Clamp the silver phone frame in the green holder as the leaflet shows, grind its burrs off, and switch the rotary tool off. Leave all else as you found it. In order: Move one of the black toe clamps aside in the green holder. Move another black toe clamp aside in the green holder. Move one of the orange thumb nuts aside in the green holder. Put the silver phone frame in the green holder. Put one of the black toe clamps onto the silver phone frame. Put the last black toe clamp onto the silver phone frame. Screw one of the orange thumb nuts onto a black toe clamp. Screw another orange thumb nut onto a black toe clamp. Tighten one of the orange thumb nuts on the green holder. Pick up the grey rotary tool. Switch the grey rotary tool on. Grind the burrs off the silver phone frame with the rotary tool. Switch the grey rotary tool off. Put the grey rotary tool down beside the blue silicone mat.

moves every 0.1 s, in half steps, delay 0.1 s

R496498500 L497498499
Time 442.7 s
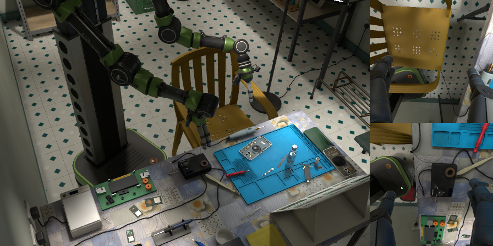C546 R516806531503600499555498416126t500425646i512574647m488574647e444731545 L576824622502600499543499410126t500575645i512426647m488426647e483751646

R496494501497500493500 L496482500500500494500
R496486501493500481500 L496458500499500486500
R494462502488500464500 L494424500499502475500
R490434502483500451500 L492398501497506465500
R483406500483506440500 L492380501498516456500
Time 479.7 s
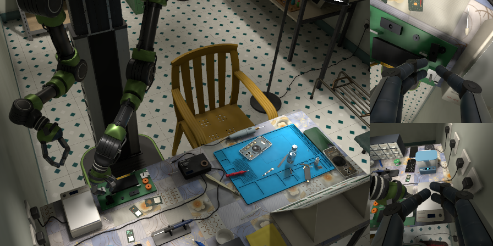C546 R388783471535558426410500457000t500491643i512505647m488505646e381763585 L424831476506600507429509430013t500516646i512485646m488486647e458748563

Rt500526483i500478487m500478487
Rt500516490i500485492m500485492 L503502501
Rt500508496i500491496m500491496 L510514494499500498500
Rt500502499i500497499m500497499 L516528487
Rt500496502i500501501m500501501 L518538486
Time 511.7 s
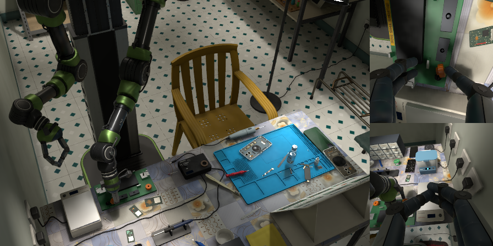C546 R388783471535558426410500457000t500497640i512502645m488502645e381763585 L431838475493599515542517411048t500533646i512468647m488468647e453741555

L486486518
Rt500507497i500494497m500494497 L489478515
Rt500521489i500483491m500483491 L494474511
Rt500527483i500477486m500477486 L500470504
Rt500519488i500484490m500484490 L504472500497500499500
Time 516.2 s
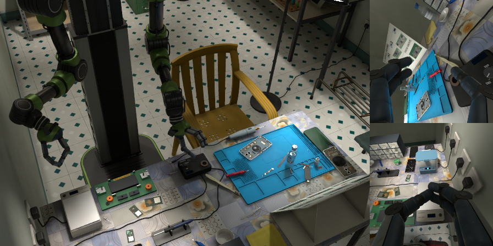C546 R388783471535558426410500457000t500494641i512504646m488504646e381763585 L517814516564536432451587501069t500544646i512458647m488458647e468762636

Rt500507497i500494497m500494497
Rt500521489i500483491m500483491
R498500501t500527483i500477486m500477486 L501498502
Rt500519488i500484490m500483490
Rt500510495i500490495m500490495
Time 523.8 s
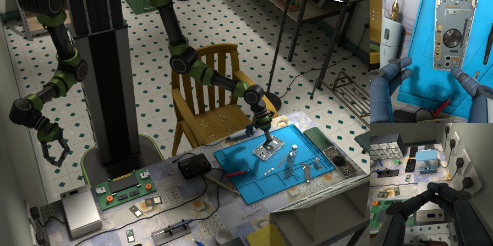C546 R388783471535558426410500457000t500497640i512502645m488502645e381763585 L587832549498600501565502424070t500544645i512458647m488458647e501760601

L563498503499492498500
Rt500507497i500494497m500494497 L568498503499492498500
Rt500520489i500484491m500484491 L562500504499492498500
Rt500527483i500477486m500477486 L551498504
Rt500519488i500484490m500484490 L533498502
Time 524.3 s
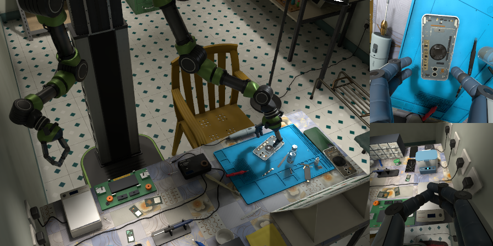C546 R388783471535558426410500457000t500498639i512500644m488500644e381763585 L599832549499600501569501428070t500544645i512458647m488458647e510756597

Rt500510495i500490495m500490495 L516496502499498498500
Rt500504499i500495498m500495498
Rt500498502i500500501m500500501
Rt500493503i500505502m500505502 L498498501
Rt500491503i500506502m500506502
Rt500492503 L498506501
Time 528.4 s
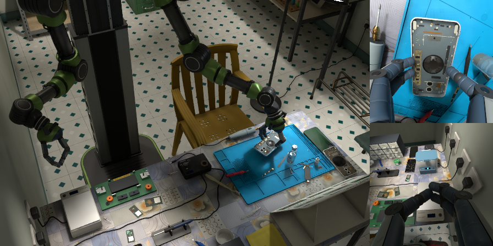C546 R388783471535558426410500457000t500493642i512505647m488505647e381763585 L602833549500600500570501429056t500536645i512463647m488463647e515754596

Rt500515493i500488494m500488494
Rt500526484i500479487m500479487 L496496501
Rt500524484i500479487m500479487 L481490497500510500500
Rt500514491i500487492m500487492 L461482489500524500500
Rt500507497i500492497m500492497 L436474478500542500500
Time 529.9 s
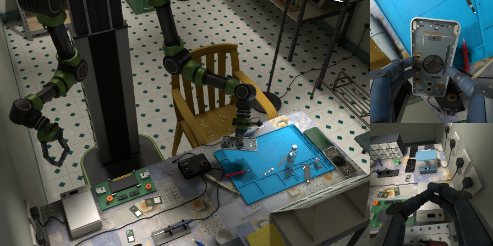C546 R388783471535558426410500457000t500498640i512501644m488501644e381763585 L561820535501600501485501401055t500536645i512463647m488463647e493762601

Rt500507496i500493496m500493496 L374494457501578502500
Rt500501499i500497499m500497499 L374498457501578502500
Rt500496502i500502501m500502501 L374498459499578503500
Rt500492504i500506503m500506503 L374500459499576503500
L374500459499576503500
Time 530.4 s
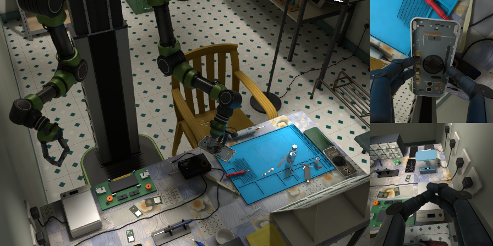C546 R388783471535558426410500457000t500498640i512501644m488501644e381763585 L536819526501600501435501424055t500536645i512463647m488463647e487763601

Rt500493503 L374502457501576502500
Rt500500501i500499500m500499500 L374502457501578502500
Rt500514493i500488494m500488494 L374502457501578502500
Rt500525485i500479488m500479488 L376502458501578502500
Rt500524484i500480488m500480488 L376502458501576502500
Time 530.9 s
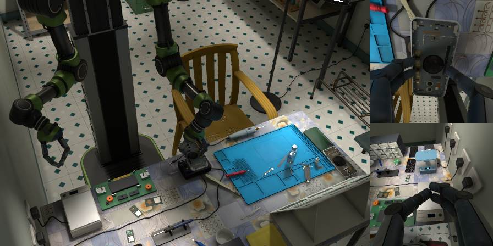C546 R388783471535558426410500457000t500495642i512503645m488503645e381763585 L510820517501600501405501469055t500536645i512463647m488463647e484763597

Rt500515491i500486492m500486492 L376502458501576502500
Rt500507496i500492496m500492496 L374504459499576503500
Rt500501499i500497499m500497499 L374504457499576503500
Rt500496502i500502501m500502501 L370508459496576501500
Rt500492504i500506503m500506503 L367510458493576498500
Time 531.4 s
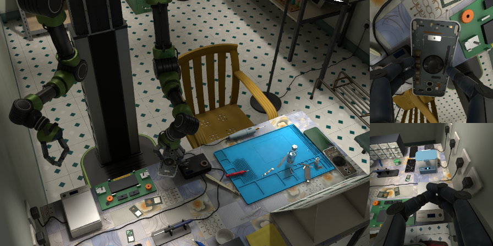C546 R388783471535558426410500457000t500498640i512500644m488500644e381763585 L485821508501600500403501522055t500536645i512463647m488463647e481761588

L365514458493576498500
L369516457492576497500
Rt500499500i500499499m500499499 L379518460495572498500
Rt500514493i500488494m500488494 L389516464499568498500
Rt500525484i500479487m500479487 L401516468504558500500
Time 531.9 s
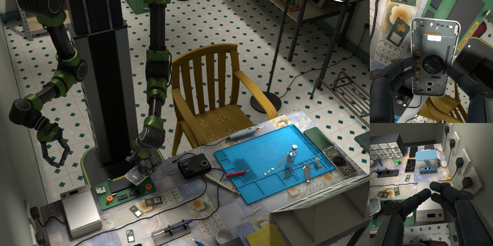C546 R388783471535558426410500457000t500491643i512505647m488505647e381763585 L458824499502600496428504569055t500536645i512463647m488463647e473756575

Rt500524484i500480488m500480488 L408516469507550502500
Rt500515491i500487492m500487492 L426526475507538502500
Rt500507496i500493496m500493496 L443536481507526502500
Rt500501499i500497499m500497499 L467542492504514500500
Rt500496502i500502501m500502501 L484542498502506499500
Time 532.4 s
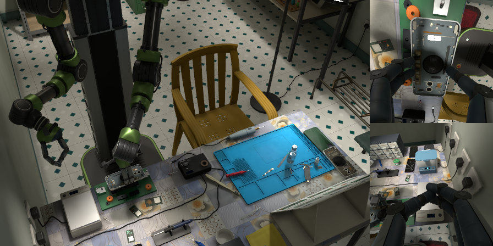C546 R388783471535558426410500457000t500499639i512500643m488500643e381763585 L441829493501600499455501589055t500536645i512463647m488463647e463745558

Rt500492504i500506503m500506503 L497530503
L501516504
Rt500493503 L501504502
Rt500500501i500499500m500499500 L501500502498500501500
Rt500514493i500488494m500488494
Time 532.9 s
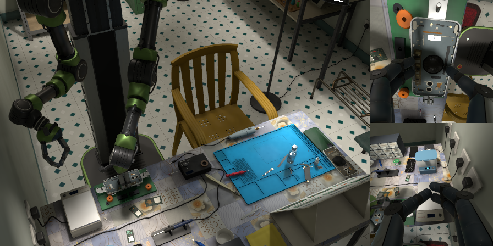C546 R388783471535558426410500457000t500491643i512506646m488506646e381763585 L439835492501600500457500590055t500536645i512463647m488463647e461739551

Rt500525485i500479488m500479488
Rt500524484i500480488m500480488
Rt500515491i500486492m500486492
Rt500507496i500492496m500492496 L500498504497500503500
Rt500501499i500497499m500497499 L500500504496500506500
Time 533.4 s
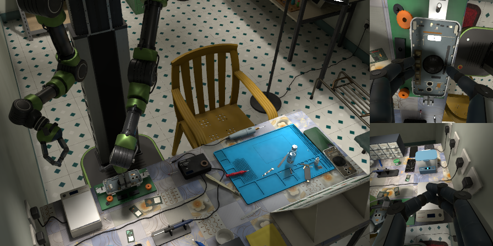C546 R388783471535558426410500457000t500500639i512500643m488500643e381763585 L439835492501600500457501590055t500536645i512463647m488463647e461740552

Rt500496502i500502501m500502501 L500502504495500509500
Rt500492504i500506503m500506503 L501502504
L504502505
L506500504499500503500
Rt500501500i500499499m500499499 L509500505
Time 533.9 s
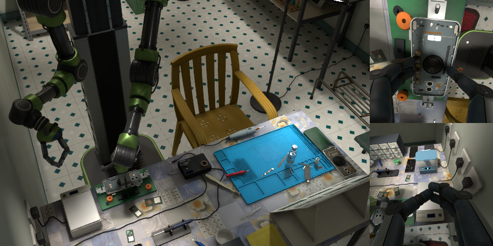C546 R388783471535558426410500457000t500493642i512504646m488504646e381763585 L438836492497600497457501590055t500536645i512463647m488463647e462742554

Rt500514493i500488494m500488494 L506500504500500500500
Rt500525485i500479488m500479488 L503500503501500497500
Rt500524484i500480488m500480488 L501502504502500495500
Rt500515490i500486492m500486492 L501504504503500492500
Rt500507496i500492496m500492496 L501504504503500492500
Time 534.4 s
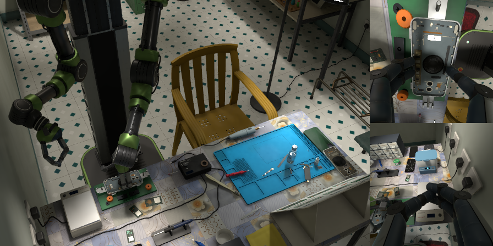C546 R388783471535558426410500457000t500500639i512500644m488500644e381763585 L439836493497600498457501590055t500536645i512463647m488463647e462742554

Rt500501499i500497499m500497499 L501504502
Rt500496502i500502501m500502501 L501504502
Rt500492504i500506503m500506503 L501502502
Ri500505502m500505502
L499500503
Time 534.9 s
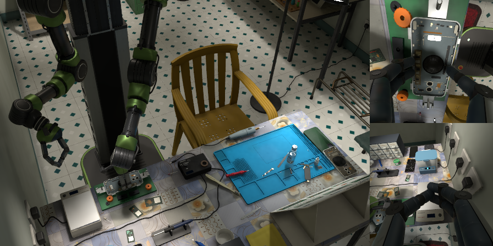C546 R388783471535558426410500457000t500496641i512502645m488502645e381763585 L439837492501600499457501590055t500536645i512463647m488463647e461738550

R501498502t500500499i500499500m500499500
Rt500514492i500488494m500488494
Rt500525485i500479488m500479488
Rt500523485i500480487m500480487
Rt500514492i500487492m500487492 L501498502
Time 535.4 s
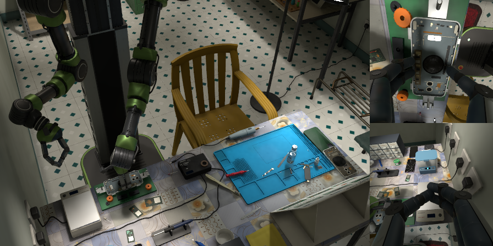C546 R388783471535558426410500457000t500500639i512500644m488500644e381763585 L439837492501600499457501590055t500536645i512463647m488463647e461738550

Rt500507496i500492496m500492496
Rt500501500i500497499m500497499
Rt500496502i500502501m500502501
Rt500491504i500506503m500506503
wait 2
Rt500498501i500501500m500501500
Rt500500501i500499500m500499500
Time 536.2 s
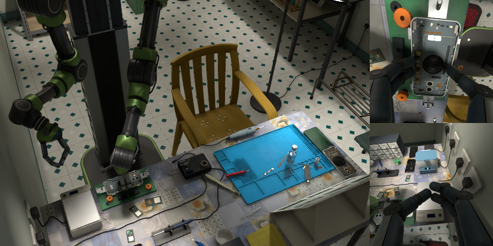C546 R388783471535558426410500457000t500491643i512506647m488506647e381763585 L439837492501600499457501590055t500536645i512463647m488463647e461738550

Rt500511496i500491496m500491496 Lt500487498i500511498m500511498
Rt500522488i500482490m500482490 Lt500496500i500504500m500504500
Rt500527482i500477486m500477486 Lt500507501i500495500m500495500
Rt500519488i500483490m500483490 Lt500511501i500491500m500491500
Rt500510495i500490495m500490495 Lt500513500i500490500m500490500
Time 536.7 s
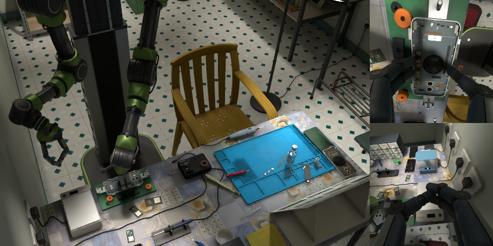C546 R388783471535558426410500457000t500500639i512499643m488499643e381763585 L439837492501600499457501590059t500538645i512462647m488462647e461738550

Rt500504498i500495498m500495498 Lt500511500i500494500m500494500
Rt500498501i500501500m500501500 Lt500505500
Rt500493503i500505502m500505502 Lt500499500
Rt500492503i500505502m500505502
hold
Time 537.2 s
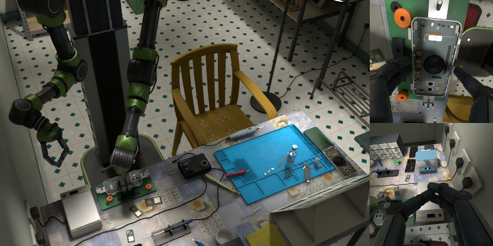C546 R388783471535558426410500457000t500497641i512502645m488502645e381763585 L439837492501600499457501591078t500549646i512454647m488454647e461738550

L500492504
Rt500502499i500498499m500498499 L500484504
Rt500516492i500487493m500487493 L500478504
Rt500526484i500479487m500479487
Ri500481488m500481488
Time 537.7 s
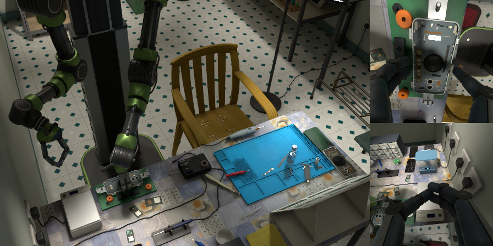C546 R388783471535558426410500457000t500497641i512502644m488502644e381763585 L439835492501600499457501590076t500547645i512454647m488454647e461740552

Rt500513492i500487493m500487493
Rt500506497i500493497m500493497
Rt500501500i500498500m500498500
Rt500495502i500502501m500502501
Rt500491503i500505502m500505502
Rt500492503i500505502m500505502 L503498503
L504498505
Rt500502500i500498499m500498499
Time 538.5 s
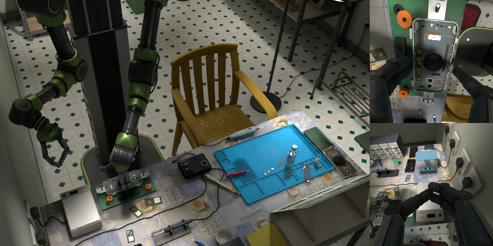C546 R388783471535558426410500457000t500491642i512505646m488505646e381763585 L439835492501600499457501590076t500547645i512454647m488454647e461741553

Rt500516492i500487493m500487493
Rt500526484i500478487m500478487
Rt500523485
Rt500514492i500487493m500487493
Rt500506497i500493497m500493497 L501496502t500497500i500503500m500503500
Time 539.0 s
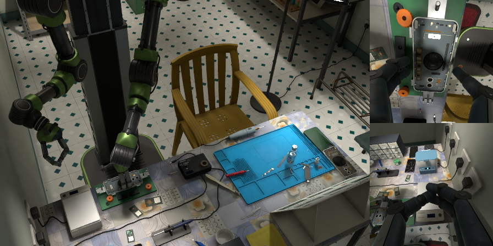C546 R388783471535558426410500457000t500500639i512500643m488500643e381763585 L439835493501600499457501590076t500547645i512454647m488454647e461742554

Rt500501500i500498500m500498500 L500476500498502501500t500488500i500512500m500512500
Rt500495503i500503502m500502502 L501452497493508503500t500488500
Rt500492504i500505503m500505503 L502442499477532511500t500488500i500512500m500512500
Rt500492503i500505502m500505502 L503446503461556520500t500488500i500512500m500512500
L505456507450580526500t500488500i500512500m500512500
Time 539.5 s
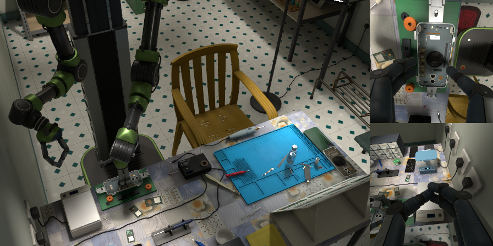C546 R388783471535558426410500457000t500495642i512503646m488503646e381763585 L439828492497600493466506594050t500534646i512467647m488467647e462746559

Rt500501500i500498499m500499499 L506460504446592526500t500488500i500513500m500513500
Rt500516492i500487493m500487493 L505462502445600524500t500488500i500513500m500512500
Rt500526484i500478487m500478487 L504462500447602519500t500496499i500503499m500504499
Rt500523485 L504462500449606513500t500498500i500503500m500503500
Rt500514492i500487493m500487493 L504462500452608508500t500496499i500503499m500503499
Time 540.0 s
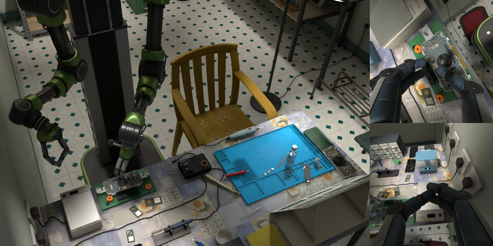C546 R388783471535558426410500457000t500500639i512500643m488500643e381763585 L439820491466589469524540588020t500519645i512482646m488482646e467757577

Rt500506497i500493497m500493497 L504462499456608502500t500490497i500509498m500508498
Rt500501499i500498499m500498499 L504462499458610497500t500499500i500501500m500501500
Rt500495502i500503501m500502501 L500462496460610492500t500496499i500504499m500504499
Rt500492504i500506503m500506503 L500462494463612487500t500503502i500498501m500499501
Rt500492503i500505502 L499464487467610481500t500498500i500502500m500502500
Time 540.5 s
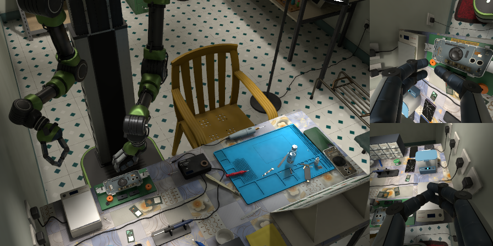C546 R388783471535558426410500457000t500497640i512502645m488502645e381763585 L439812490444580479573560533009t500513644i512487646m488487646e469759582

L497464482468610474500t500502501i500498501m500498501
Rt500501500i500498499m500498499 L495470476472608468500
Rt500516492i500487493m500487493 L493474472475608463500t500502501
Rt500526484i500478487m500478487 L493480471477604458500
Rt500523485 L492484469478598455500
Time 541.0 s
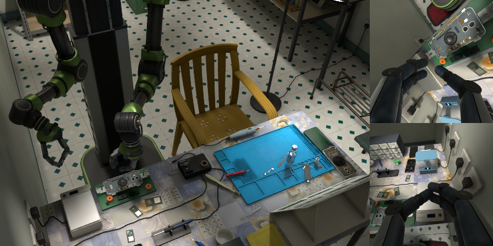C546 R388783471535558426410500457000t500498639i512501644m488500644e381763585 L438806486457590505578540452013t500515646i512486647m488486647e466756576

Rt500513492i500487493m500488493 L491490471481588456500
Rt500506497i500493497m500493497 L492494473485578456500
Rt500501500i500498500m500498499 L491496471486564460500
Rt500495503i500503502m500503502 L492498469489552466500
Rt500492504i500505503m500506503 L495498465493534477500
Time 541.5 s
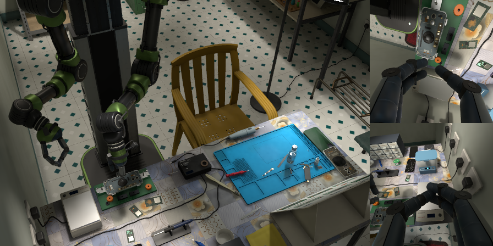C546 R388783471535558426410500457000t500498640i512501644m488501644e381763585 L437805480487599510551515416013t500515646i512486647m488485647e461754572

Rt500492503i500505502m500505502 L494498464495518487500
L498498473
Rt500501500i500498499m500498499
Rt500516492i500487493m500487493
Rt500526484i500478487m500478487
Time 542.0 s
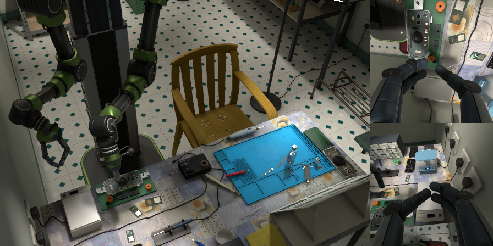C546 R388783471535558426410500457000t500493642i512504646m488504646e381763585 L437805474496600509542509410013t500515646i512486647m488485647e458751567

Rt500523485
Rt500513492i500487493m500487493
R501502502t500506497i500493497m500493497 L501502502
R501512502t500501500i500498499m500498499e500514500 L501512502e499512498
R501528502t500495502i500503501m500502501e500530500 L501528502e499528498
R501546504t500492504i500506503m500506503e501546502 L501546504e499544498
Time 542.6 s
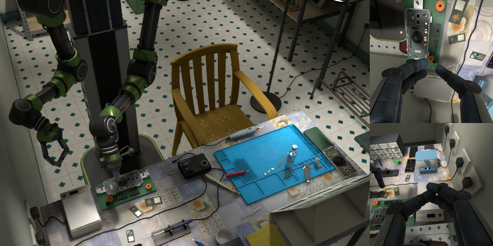C546 R388784471535558426410500457000t500499640i512500644m488501644e381763585 L437805474496600508542509410013t500515646i512486647m488485647e458751567

R501560504t500492503e501552502 L501560504e499552498
R501564504e501554502 L501564502e499554498
R501560502t500498501i500501500m500501500e501554502 L501560502e499554498
R501552502t500508497i500493497m500493497e500554500 L501552502500500500500e499552498
R501550502t500520490i500483491m500483491e500554500 L501550502e499552498
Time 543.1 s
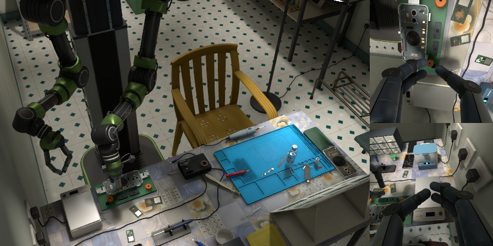C546 R388795471535558426410500457000t500490643i512506647m488506647e381773586 L437817474496600509542509410013t500515646i512486647m488485647e458761567

R501550502t500527482i500477486m500477486e500554500 L501550502e499552498
R501552502t500520487i500482489m500482489e500554500 L501552502e499554498
R501550502t500511494i500489494m500489494e500554500 L501550502e500554500
R501542502t500505498i500495498m500495498e500554500 L501544502e500554500
R501528502t500499501i500499500m500499500e499544498 L501528502e500544500
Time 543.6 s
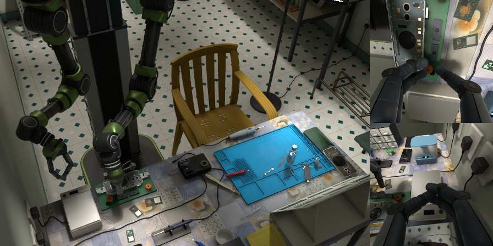C546 R388806471535558426410500457000t500500639i512499643m488499643e381784586 L437828474496600509542509410013t500515646i512486647m488485647e458772567

Rt500493503i500504502m500504502
Rt500491503i500505502m500505502
Ri500505502m500505502
hold
Rt500498501i500501500m500501500
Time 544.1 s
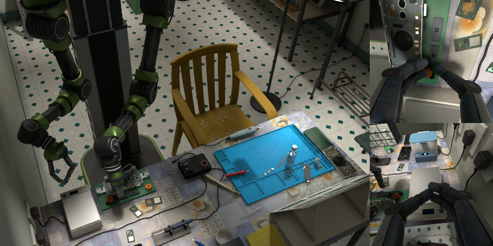C546 R388810471535558426410500457000t500493642i512504646m488504646e381790585 L437831474496600509542509410013t500515646i512486647m488485647e458777567

Rt500513495i500490495m500490495
Rt500524487i500480489m500480489 L503502503
Rt500526483i500478487m500478487 L511514506500504500500
Rt500517489i500485491m500485491 L517526511500508500500
Rt500509495i500491495m500491495 L520536512501508502500
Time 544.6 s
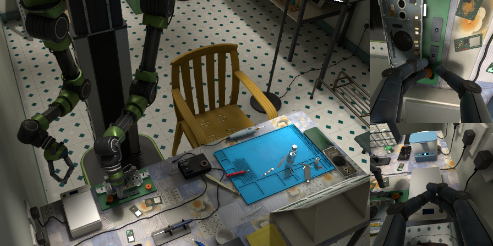C546 R388810471535558426410500457000t500500639i512500644m488500644e381790585 L437832474496600509542509410013t500515646i512486647m488485647e458777567

Rt500502499i500497499m500497499 L514538509
Rt500497502i500501501m500501501 L509534507500504500500
Rt500491504i500506503m500506503 L504526505
hold
L501508502
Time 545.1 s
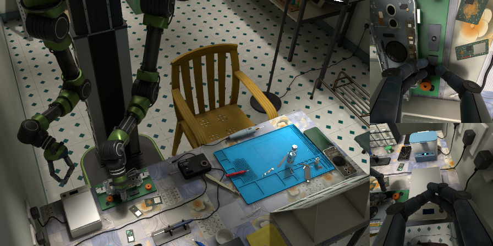C546 R388810471535558426410500457000t500496641i512502645m488502645e381790585 L440839475497600509538510408013t500515646i512486647m488485647e460779569

hold
Rt500511494i500491495m500491495
Rt500523486i500481489m500481489
Rt500526483i500478487m500478487
Rt500516490i500486492m500486492 Lt500495498i500503499m500503499
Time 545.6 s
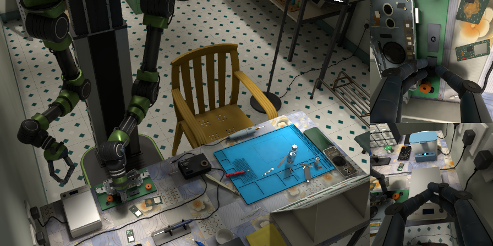C546 R388810471535558426410500457000t500497640i512501644m488501644e381790585 L440840475497600509538510408013t500515646i512485647m488486646e460779569

Rt500508496i500492496m500492496 Lt500494498i500504499m500504499
Rt500502499i500497499m500497499
Rt500496502i500502501m500502501 Li500504499
Rt500491504i500506503m500506503
hold
Ri500505502
Ri500502501
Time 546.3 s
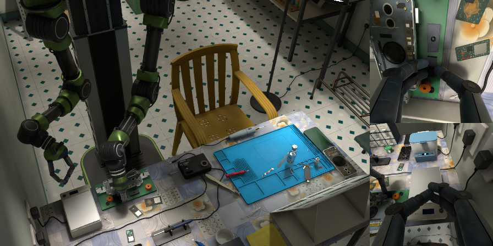C546 R388810471535558426410500457000t500494641i512504646m488504646e381790585 L440840475497600509538510408009t500513645i512487646m488487646e460779569

Rt500511494i500491495m500491495
Rt500523486i500480489m500481489
Rt500526483i500478486m500478486
Rt500516491i500486492m500485492
Rt500508496i500492496m500492496
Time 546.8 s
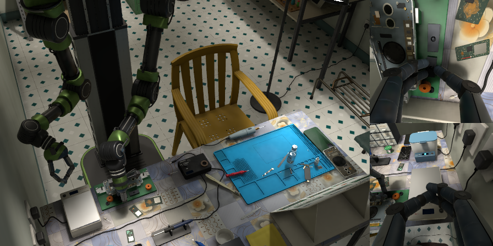C546 R388810471535558426410500457000t500500638i512499643m488499643e381790585 L440840475497600509538510408009t500513645i512487646m488487646e460779569

Rt500502500i500497499m500497499
Rt500496502i500502501m500501501
Rt500491504i500506503m500506503
Rt500491504
hold
Rt500497501i500501500m500501500
Rt500513494i500490495m500490495
Rt500524486i500480489m500480489
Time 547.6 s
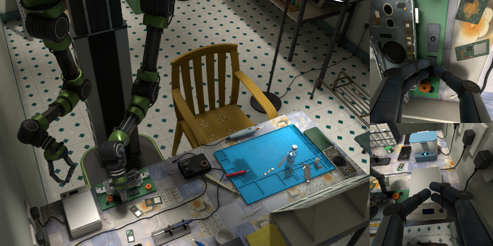C546 R388810471535558426410500457000t500491642i512505646m488505646e381790585 L440840475497600509538510408007t500512645i512488646m488488646e460779569

Rt500525483i500479487m500479487
Rt500515490i500486492m500486492
Rt500508496i500492496m500492496
Rt500502499i500497499m500497499
Rt500496502i500502501m500502501
Rt500491504i500506503m500506503
Rt500491504i500506503m500506503
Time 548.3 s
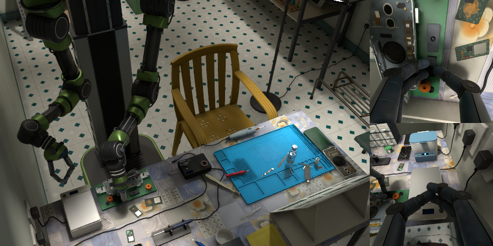C546 R388810471535558426410500457000t500498639i512501645m488501645e381790585 L440840475497600509538510408007t500512645i512488646m488488646e460779569

Ri500505502
hold
Rt500512494i500490495m500490495
Rt500524486i500480489m500480489
Rt500527483i500478486m500477486
